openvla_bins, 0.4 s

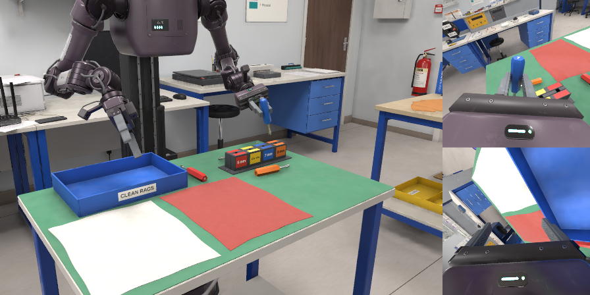R -230 -4 1024, 42 85 -31, 1 34 94, 110. L 144 -121 1317, 39 59 -71, -91 38 -19, 24. Base. Camera 1264, 1 -95 -31

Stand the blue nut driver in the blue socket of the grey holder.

128 128 128 128 128 128 255 121 123 160 86 119 172 0 128 128 128
